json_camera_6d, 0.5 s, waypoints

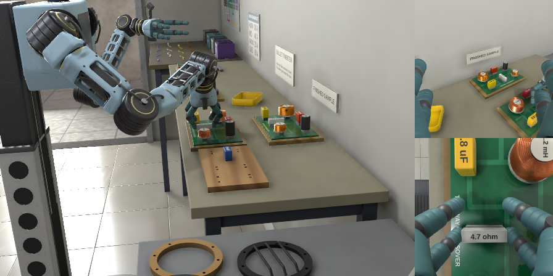R -12 -55 1553, 0 72 69, 99 -8 8, 37, tips 19 -26 131, 19 27 131, -19 30 131, -19 -30 131. L -112 -393 1750, 88 17 -43, -47 31 -83, 112, tips 19 66 131, 19 -66 131, -19 -66 131, -19 66 131. Base. Camera 483, -5 -95 -31
{"right": {"position": [-0.012, -0.055, 1.553], "rotation": [-0.118, -0.684, 0.720, 0.993, -0.083, 0.084], "gripper": 0.037, "thumb": [0.019, -0.026, 0.131], "index": [0.019, 0.027, 0.131], "middle": [-0.019, 0.030, 0.131], "ring": [-0.019, -0.030, 0.131]}, "left": {"position": [-0.112, -0.393, 1.750], "rotation": [0.009, -0.935, -0.354, -0.467, 0.309, -0.829], "gripper": 0.112, "thumb": [0.019, 0.066, 0.131], "index": [0.019, -0.066, 0.131], "middle": [-0.019, -0.066, 0.131], "ring": [-0.019, 0.066, 0.131]}, "base": [0.000, 0.000, 0.000]}

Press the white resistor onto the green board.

{"right": {"position": [-0.012, -0.054, 1.553], "rotation": [-0.114, -0.688, 0.717, 0.993, -0.075, 0.086], "gripper": 0.075, "thumb": [0.019, -0.045, 0.131], "index": [0.019, 0.046, 0.131], "middle": [-0.019, 0.013, 0.127], "ring": [-0.019, -0.013, 0.127]}, "left": {"position": [-0.110, -0.393, 1.751], "rotation": [0.010, -0.935, -0.354, -0.467, 0.309, -0.829], "gripper": 0.112, "thumb": [0.019, 0.066, 0.131], "index": [0.019, -0.066, 0.131], "middle": [-0.019, -0.066, 0.131], "ring": [-0.019, 0.066, 0.131]}, "base": [0.000, 0.000, 0.000]}
